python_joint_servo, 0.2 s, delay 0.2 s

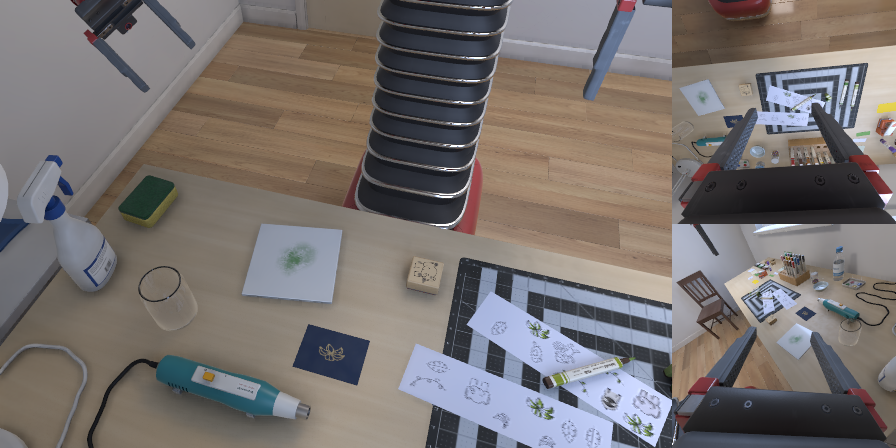R joints 81 31 -24 -4 67 -31 100, 635 -315 302, 38 84 -40, 75 -53 -39, 80. L joints 55 37 -27 5 18 -40 6, 653 283 373, 0 0 -100, 0 100 0, 80. Torso joints 718. Camera 1146 116 689, -59 -21 -78, -30 95 -3
right.servo_j([1.418, 0.533, -0.427, -0.063, 1.163, -0.536, 1.738])
right.gripper.move(0.080)
left.servo_j([0.961, 0.638, -0.468, 0.079, 0.314, -0.691, 0.104])
left.gripper.move(0.080)
torso.move(0.718)

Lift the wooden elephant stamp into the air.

right.servo_j([1.413, 0.533, -0.424, -0.063, 1.162, -0.536, 1.738])
left.servo_j([0.980, 0.629, -0.504, 0.075, 0.294, -0.662, 0.138])
